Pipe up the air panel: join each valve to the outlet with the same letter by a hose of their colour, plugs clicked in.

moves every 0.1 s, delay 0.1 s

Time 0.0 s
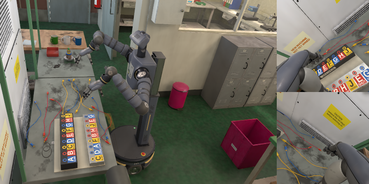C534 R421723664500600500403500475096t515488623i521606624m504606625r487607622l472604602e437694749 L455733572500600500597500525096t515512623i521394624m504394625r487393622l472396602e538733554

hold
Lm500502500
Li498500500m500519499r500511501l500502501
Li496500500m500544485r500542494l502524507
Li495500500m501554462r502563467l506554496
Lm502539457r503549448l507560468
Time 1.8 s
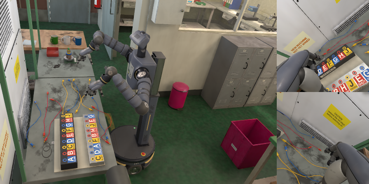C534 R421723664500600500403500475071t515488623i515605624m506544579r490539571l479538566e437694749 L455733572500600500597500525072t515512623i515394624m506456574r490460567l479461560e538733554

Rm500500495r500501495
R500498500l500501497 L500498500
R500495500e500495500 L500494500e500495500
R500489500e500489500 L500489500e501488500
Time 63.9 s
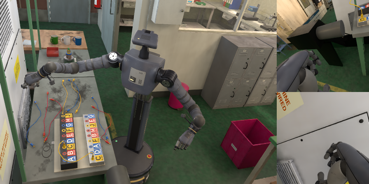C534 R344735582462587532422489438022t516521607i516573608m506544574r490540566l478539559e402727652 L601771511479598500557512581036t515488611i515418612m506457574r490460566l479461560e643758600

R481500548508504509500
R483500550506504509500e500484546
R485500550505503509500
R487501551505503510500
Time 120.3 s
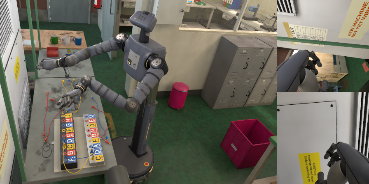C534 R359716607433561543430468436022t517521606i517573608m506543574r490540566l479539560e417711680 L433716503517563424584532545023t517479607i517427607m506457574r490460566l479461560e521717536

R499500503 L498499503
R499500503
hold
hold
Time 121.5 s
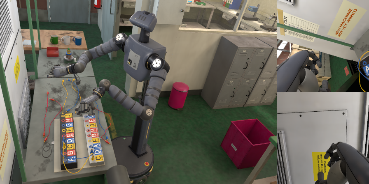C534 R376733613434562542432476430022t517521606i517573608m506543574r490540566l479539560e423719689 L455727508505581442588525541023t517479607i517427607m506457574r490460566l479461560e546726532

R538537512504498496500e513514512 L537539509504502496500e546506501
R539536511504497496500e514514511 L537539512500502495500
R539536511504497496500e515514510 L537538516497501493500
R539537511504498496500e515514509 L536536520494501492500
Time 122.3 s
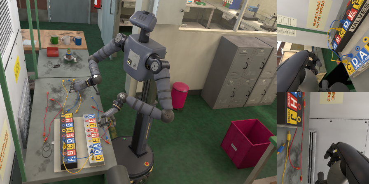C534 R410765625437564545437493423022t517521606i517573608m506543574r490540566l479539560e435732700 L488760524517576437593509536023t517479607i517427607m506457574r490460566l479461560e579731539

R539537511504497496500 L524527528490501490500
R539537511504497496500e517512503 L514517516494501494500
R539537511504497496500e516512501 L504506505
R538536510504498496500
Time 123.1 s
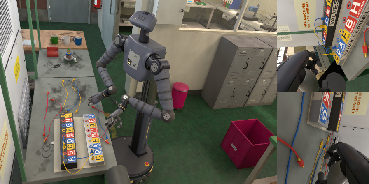C534 R444798636440564548444509418022t517521606i517573608m506543574r490540566l479539560e452744703 L497770536525564428594500533023t517479607i517427607m506457574r490460566l479461560e582737546

R504504501
hold
hold
R499510500t500504500i500496500
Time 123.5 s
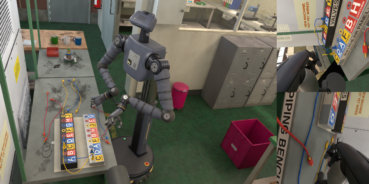C534 R446800637440564548444510417022t517521606i517573608m506543574r490540566l479539560e453744703 L497770536525565428594500533023t517479607i517427607m506457574r490460566l479461560e582737546

R499520501t501505500i501495500
R499522501i501495500
R499518500i500495500e501501495
R500513500t500501500i500495500
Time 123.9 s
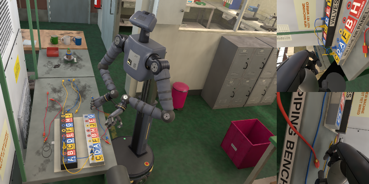C534 R446806637440564548444510418016t517525607i517569608m506543574r490540566l479539560e455745702 L497770536525565428594500533023t517479607i517427607m506457574r490460566l479461560e582737546

R500509500t500502500i501495500
R500506500t500503500i501495500
Rt500504500i501495500
Rt500504500 L500500500
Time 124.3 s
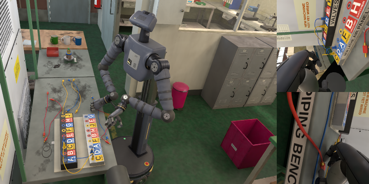C534 R445810637440564548444510418010t517528607i518563607m506543574r490540566l479539560e455746701 L497770536525564428594500533023t517479607i517427607m506457574r490460566l479461560e582736546

R502504502500500500500t500503500i501495500
R503504503496500503500t500503500i501495500
R504503505491500507500t500503500i501495500
R505503506488500509500t500503500i501495500
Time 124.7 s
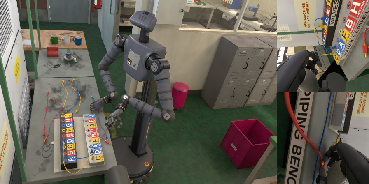C534 R445810636438564544444503417004t517532607i518560608m506543574r490540566l479539560e456746702 L497770535525565428594500533023t517479607i517427607m506457574r490460566l479461560e582736546

R504502506489500508500t501502498i501496498
R503499505494500505500t503512493i503486492m500500498r500500498l500500498
R501496503498500502500t504520487i504479485m500500497r500500497l501500497
R500496502t504523485i502477483m500500497r500500497
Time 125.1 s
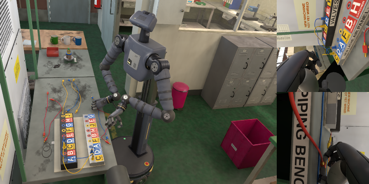C534 R446810638432564536444486418001t517535605i524557607m506543573r490540565l479539558e458746705 L497770536525565428594500533023t517479607i517427607m506457574r490460566l479461560e582736546

Ri499479485m500500497r500500497l501501497
Rt504518490i502481488m500500497r500500497
Rt503514493i503484491m500500497r500500497l500500498
Rt502509495i502488493m500500497r500500497l500500498
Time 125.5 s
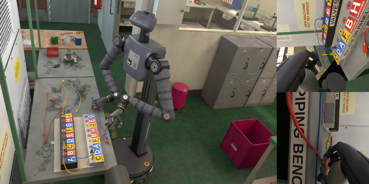C534 R446809638432564536444486418000t517536605i519558608m506543569r490540561l479540555e458746705 L497770536525564428594500533023t517479607i517427607m506457574r490460566l479461560e582736546

R498492496498500498500m500500497l500500498
R493474488495499493500i502489493m500500497r500501497l500501498e484491506
R488460480492499488500e477486507
R484458472490500485500m500501498l500501499e477486503
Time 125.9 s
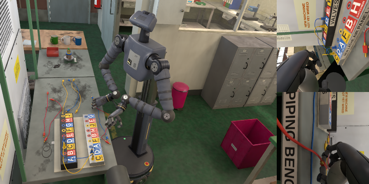C534 R445804636435568533444486418000t518535605i522557608m506543565r491540558l479540553e455744706 L497770536525564428594500533023t517479607i517427607m506457574r490460566l479461560e582736546

R483462466489500484500r499501499l500501499e479489496
R483465463489500485500m500501499e481491490
R484467461489500485500r499501499
R486468460489500485500r500502499
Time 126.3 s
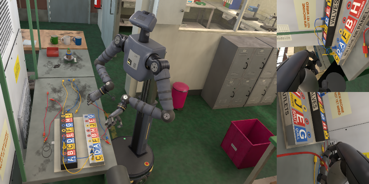C534 R440788621453586522441488420001t517535605i521557608m506544563r490542556l478541551e445739704 L497770536525564428594500533023t517479607i517427607m506457574r490460566l479461560e582736546

R488468461489500485500
R490469462488500485500
R493471462488500485500
R496475462488501485500e491497478
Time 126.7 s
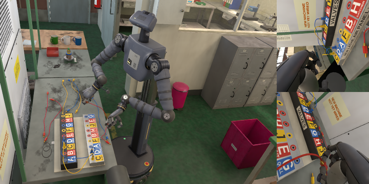C534 R436774603475597507439490422001t517535605i521557608m506545563r490543556l478542551e440737696 L497770535525564428594500533023t517479607i517427607m506457574r490460566l479461560e582736546

R498480461487501485500e494499478
R500487461487501485500e499502479
R503493462488501485500t502512494i499488493
R505497463488501486500
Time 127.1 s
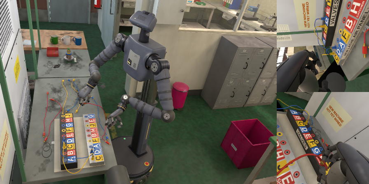C534 R437766585499600490435492424001t517535605i521557608m506545563r490543556l478542551e438737686 L497770536525565428594500533023t517479607i517427607m506457574r490460566l479461560e582736546

R507499463487501486500t502514493i501486492
R510500463487501486500t502517490i503484490
R513501462487501486500t503519488i504482488
R515502462487502486500t503521487i503480486
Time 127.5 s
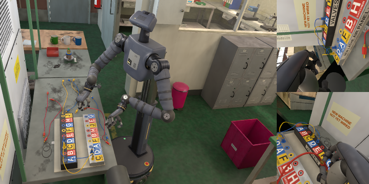C534 R441764568521594473433494426001t518535605i520557608m506545563r490543556l478542551e442740678 L497770536525564428594500533023t517479607i517427607m506457574r490460566l479461560e582736546

R516506463487502486500t503523485i504478484
R518515464487502487500e518508483
R516528470489502489500t503522485e518508486
R510542482493501493500e517508491
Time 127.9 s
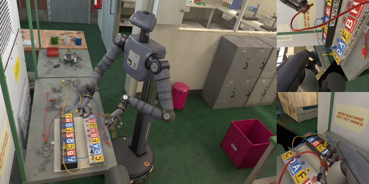C534 R450767550540580456430496429000t518536605i519558608m506545563r490543556l478542551e450743669 L497770535525564428594500533023t517479607i517427607m506457574r490460566l479461560e582736546

R505550492497500496500
R502551498
R501540500
R500520501
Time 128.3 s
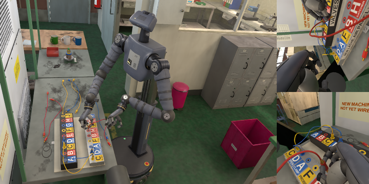C534 R454787545546574451429498429000t519536605i519558608m506545563r490543556l478542551e456746666 L497770535525565428594500533023t517479607i517427607m506457574r490460566l479461560e582736546

Rt502520487i505479485
Rt501516490i504483489m500501499r500500499l500501499
Rt500512493i503486492m500501498r500501498
Rt499509495i502489494r500501499
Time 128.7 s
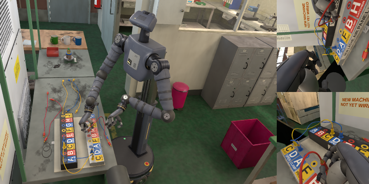C534 R454792545546574451429498429000t519536605i518558608m506545562r490543555l478542550e457746665 L497770535525565428594500533023t517479607i517427607m506457574r490460566l479461560e582736546

hold
Rm500500501r500500501
R502502499499500500500
R504506498496501501500
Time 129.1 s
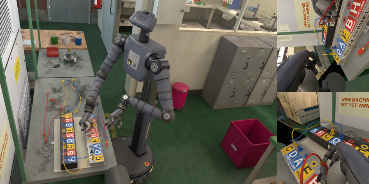C534 R454792545546574451429497429001t517535605i518557608m506546562r490544555l478543550e457746665 L497770535525565428594500533023t517479607i517427607m506457574r490460566l479461560e582736546

R505509497494501502500
R504509496494500502500
R503508497495500501500
R502508499
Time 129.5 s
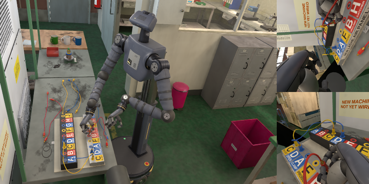C534 R455795543544571445429490430001t517535605i518557608m506546562r490544555l478543550e460748665 L497770536525565428594500533023t517479607i517427607m506457574r490460566l479461560e582736546

R501507500
R500505500
R500505500t501512494i503488493r499499500l500499501
R499506500t501514492i503486491
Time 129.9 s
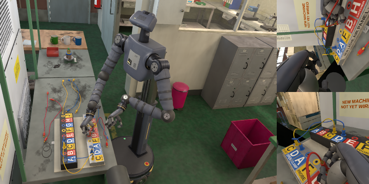C534 R456798543544570444429489431001t518535605i519557608m506546562r490544555l478543550e461748664 L497770536525564428594500533023t517479607i517427607m506457574r490460566l479461560e582736546

R498505501t501516491i501484490
R496503502t501519489i499484489
R496503504t501520488i502481487
R495504505t502522486i504479485
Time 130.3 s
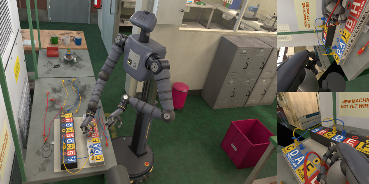C534 R456798543544570444429489431001t518536605i519557607m506546562r489543556l478542551e460748664 L498770535525565428594500533023t517479607i517427607m506457574r490460566l479461560e582736546

R495505506
R495507506
R496508506502500500500
R496508505
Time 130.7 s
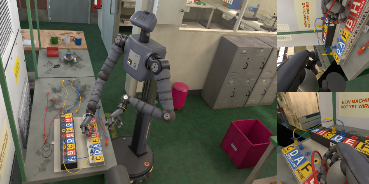C534 R456798544545569443429489431000t519536604i519557608m506546562r489543556l478542551e460747664 L498770535525565428594501533023t517479607i517427607m506457574r490460566l479461560e582736546

hold
hold
hold
hold
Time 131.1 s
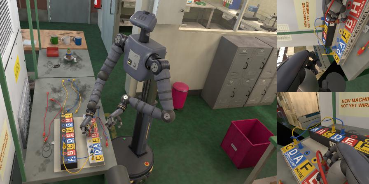C534 R455799544545570444429490430000t519536604i519557608m506546562r489543556l478542551e459747664 L498770535525565428594500533023t517479607i517427607m506457574r490460566l479461560e582736546

hold
hold
hold
R495505506
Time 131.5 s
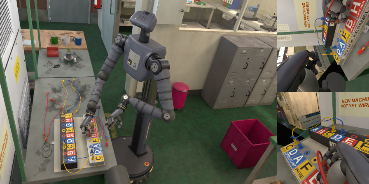C534 R455799544545570444429490430000t519536604i519557608m506546562r489543556l478542551e459747664 L498770535525565428594500533023t517479607i517427607m506457574r490460566l479461560e582736546

R494505507502500501500
R494508508507501505500
R495511508511501508500
R495512508509501506500
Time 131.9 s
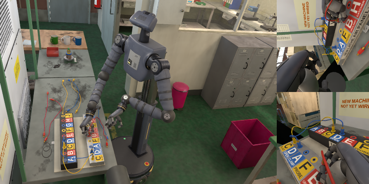C534 R455799544541574447429490430000t520536604i519557608m506546562r489543556l478542551e461748665 L498770535525565428594500533023t517479607i517427607m506457574r490460566l479461560e582736546

hold
hold
hold
R495505507t500511494i502488493
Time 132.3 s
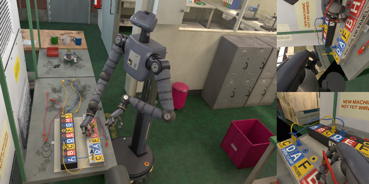C534 R455800544538578450429489430000t520537604i519557608m506546562r489543556l478542551e463748663 L498770535525565428594501533023t517479607i517427607m506457574r490460566l479461560e582736546

R495501506501500501500t499500500i500499500
R496500505t500499500i500501500
R497500504501500501500t499498499i498502500
R499498502506501503500t499497499i499503499
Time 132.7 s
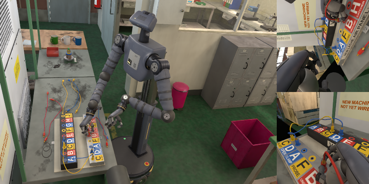C534 R454800545537578450429489430003t521535605i520560609m506546562r489543556l478542551e463749664 L497770536525565428594500533023t517479607i517427607m506457574r490460566l479461560e582736546

R500495500512501506500t499497500
R501492498514501508500t500499500i500502499
R501492498514501509500i500502500m500500501r500500501l500500501
R501493498514501508500t499500501m500499505r500498504l501498503e498495484
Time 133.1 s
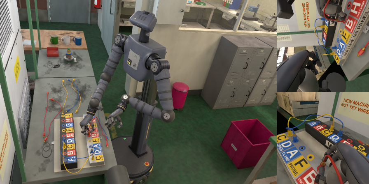C534 R453798546528589464429494430007t520532605i519562608m506546562r489543556l477542551e466749662 L497770535525565428594500533023t517479607i517427607m506457574r490460566l479461560e582736546

R500494499515501508500t498499501i499500500m500499506r500499503l501499503e491491483
R500494499515501508500t498499501m500500506r500498506l501499505e488489482
R501494499513501508500m500500506e488488482
R501496499508500505500t499500501m500499505r500500504l500500503
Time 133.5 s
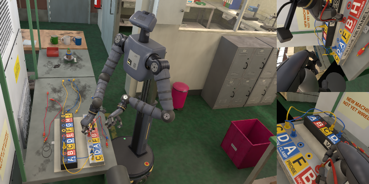C534 R453796546515597483429499430007t518531606i518563608m506545569r490541562l478540556e464746654 L497770536525564428594500533023t517479607i517427607m506457574r490460566l479461560e582737546

Rm500499504r500500502
Rr500500502l501500502
R499500501l501500501
Rr500500502
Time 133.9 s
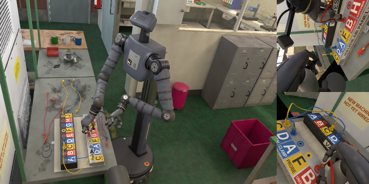C534 R453795546512598487429500430007t517531606i518563608m506544574r490540565l478540558e462744651 L497770535525565428594500533023t517479607i517427607m506457574r490460566l479461560e582736546

Rl500499501
hold
Rt500505500i500495500
hold
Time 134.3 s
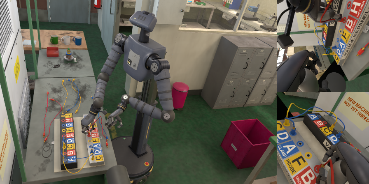C534 R453795546512598487429500430007t517531606i518563608m506544574r490540566l478539560e462744651 L497770535525565428594500533023t517479607i517427607m506457574r490460566l479461560e582736546

Ri501495500
Ri501495500
Rt500501500i501495500
Rt500501500i500495500
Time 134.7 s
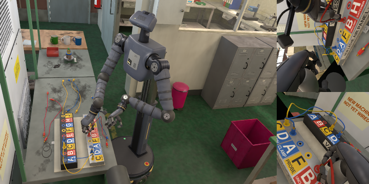C534 R453795546512598487429500430000t517536607i519556608m506544574r490540566l478539560e462744651 L497770535525564428594500533023t517479607i517427607m506457574r490460566l479461560e582736546

Rt501503497i501495497r500500499
Rt502514492i503486491m500500497r500500497l501501498
Rt503522485i505479484
Rt503525483i505477482m500500497r500500497l501501497
